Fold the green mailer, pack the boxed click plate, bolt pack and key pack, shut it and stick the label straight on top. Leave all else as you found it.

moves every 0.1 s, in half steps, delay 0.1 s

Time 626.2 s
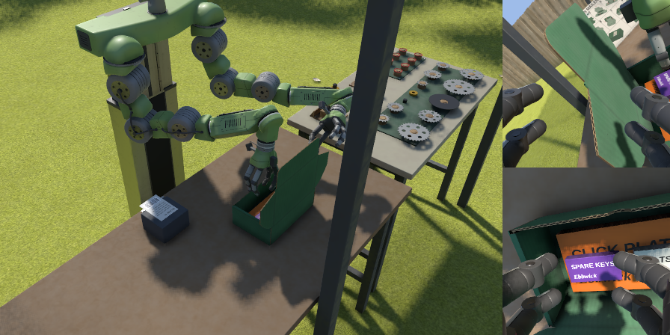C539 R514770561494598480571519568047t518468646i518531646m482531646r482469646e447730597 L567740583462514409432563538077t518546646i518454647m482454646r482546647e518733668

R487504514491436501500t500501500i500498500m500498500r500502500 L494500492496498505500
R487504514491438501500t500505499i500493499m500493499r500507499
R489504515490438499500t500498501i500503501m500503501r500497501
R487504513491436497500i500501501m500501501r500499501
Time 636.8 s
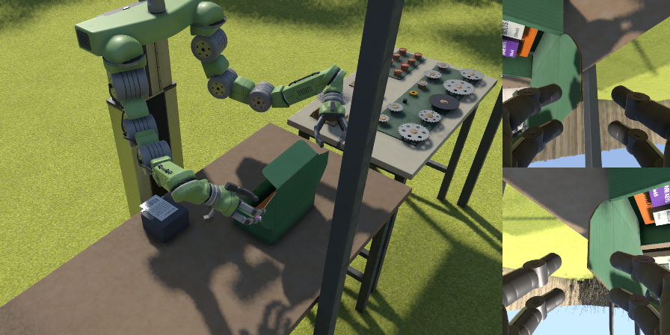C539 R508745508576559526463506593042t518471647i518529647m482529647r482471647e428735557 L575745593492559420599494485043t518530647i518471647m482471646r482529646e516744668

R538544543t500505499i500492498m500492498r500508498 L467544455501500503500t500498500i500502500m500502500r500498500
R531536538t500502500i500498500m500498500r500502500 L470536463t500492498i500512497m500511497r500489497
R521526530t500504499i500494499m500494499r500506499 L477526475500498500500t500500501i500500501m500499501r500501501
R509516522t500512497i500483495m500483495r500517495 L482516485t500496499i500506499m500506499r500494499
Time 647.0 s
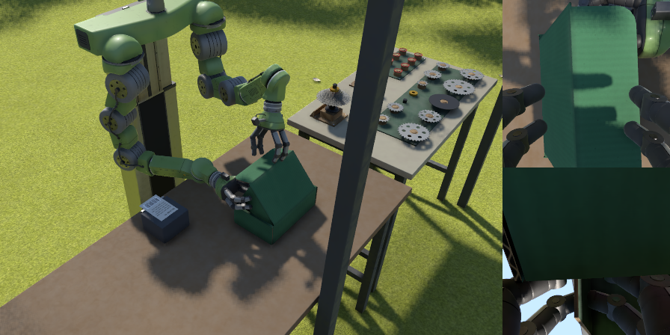C539 R505769543571493430570491571000t518490643i518503640m482506642r482493642e390778616 L520743570488593464428517567076t519546647i518455647m482454646r482546647e489726648

L524532472505492559500t500501500i500498500m500499500r500501500
L515526482503492541500i500499500
L505518491501496522500t500497500i500502500m500503500r500497500
L496514499t500495500i500505500m500506500r500494500
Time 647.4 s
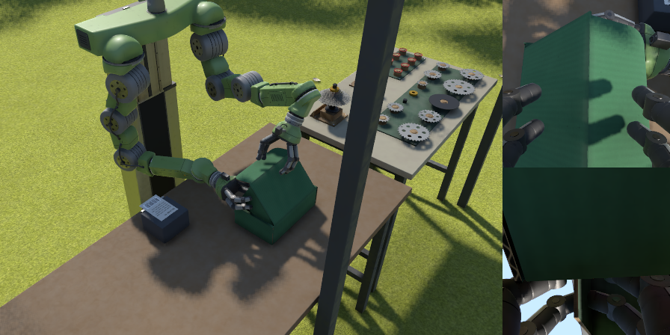C539 R506769543571494430570491571000t518490643i518503640m482506642r482493642e390779616 L524748566459585466423488563080t519548647i518452647m482452646r482548647e501718643

Rt500514493i500477483m500474482r500526484 L495510503501500503500t500487499i500518499m500519499r500482499
Rt500508497i500484489m500481489r500518490 L497510503t500497500i500503500m500504500r500497500
Rt500504499i500490494m500488494r500512495 L497508501t500494499i500509499m500510499r500491499
Rt500502499i500496498m500495498r500504498 L497510501t500501500i500498500m500497500r500501500
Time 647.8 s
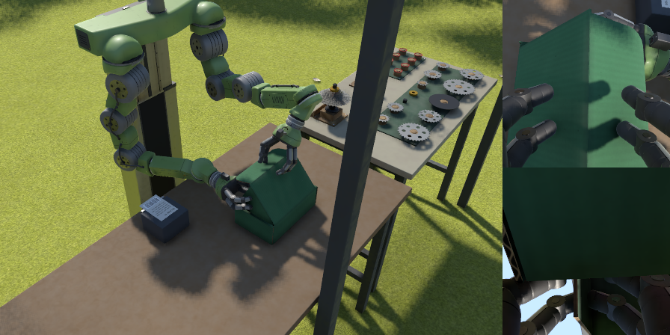C539 R506769543571494430570491571000t518489644i518503640m482506642r482493642e390779616 L523750566457584467424486563062t519539646i518462647m482463646r482538646e502719643

Rt500501499i500501500m500499500r500501500 L497510503501500503500t500498500i500502500m500500501r500498500
Rt500500499m500501500r500500499 L497508503t500497500i500504500m500503500r500496500
Rt500501499m500499499r500501499 L499508502t500493500i500510499m500510499r500490499
Rt500501499m500500499
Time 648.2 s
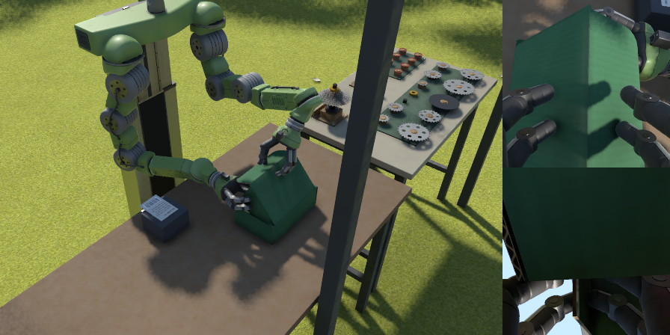C539 R506769543571494430570491571001t518487644i518504641m482508643r482491642e390779616 L523752566456584468424484563055t519536646i518465646m482465646r482536646e502720643

Rt500497500i500503500m500503500r500498500 Lt500501500i500497500m500496500r500501500
Rt500489501i500516503m500513502r500488502 Li500493501m500494501r500503501
Rt500486503i500519505m500516504r500483504 Lm500493501r500504501
Rt500491503r500486504 Lm500497500
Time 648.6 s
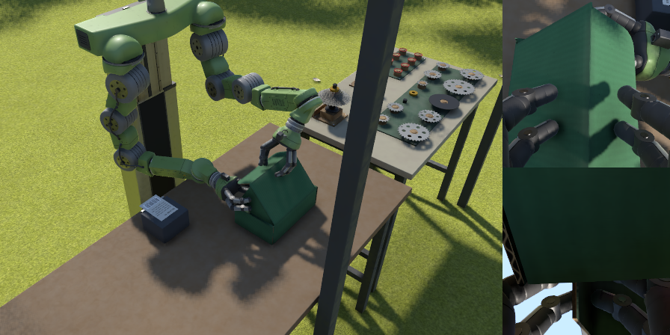C539 R506770543571494430570491571022t518478645i518516643m482518644r482482644e390779616 L523752566456584468424484563055t519536646i518465647m482464647r482536647e502720643

Rt500497501i500508503r500493502 L497498503r500502500
Ri500504502r500498501 Lr500501500
Rt500501500
hold
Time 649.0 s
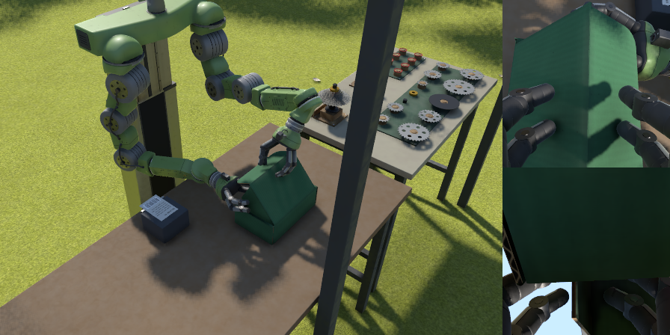C539 R506770543571494430570491571033t518475646i518524646m482524646r482475646e390779616 L523752566456584468424484563056t519536646i518464647m482463646r482538647e502720643

Lr500499500
hold
Rt500499500 Lr500498500
hold
hold
Lr500497500
R498498499
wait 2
Lr500497499
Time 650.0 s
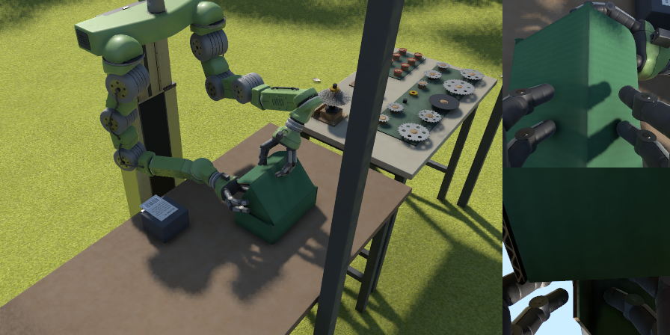C539 R506769543571494430570491571034t518474646i518525647m482524646r482475646e390779616 L523752566456584468424484563056t519536646i518464647m482463646r482538647e502720643

Lr500496499
R481500519497498501500
R448502548496494505500
R424504569496492507500 L499502502497500497500t500498500i500503500m500502500
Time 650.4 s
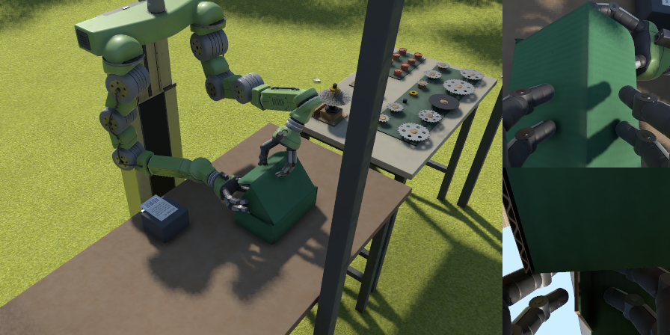C539 R503770545572494430569492572034t518474646i518525647m482524646r482475646e388778617 L523752566456584468424484563056t519536646i518464647m482463646r482537646e502720643

R418502574496492505500 L496504505491500489500t500494499i500509498m500509499r500491499
R437498557510496497500t500501500 L496508507484500480500i500510498m500509499r500491499
R462494531532504486500 L495514509477500473500i500507499
R484492511548510476500t500502500i500497500m500498500r500503500 L497518509476500471500
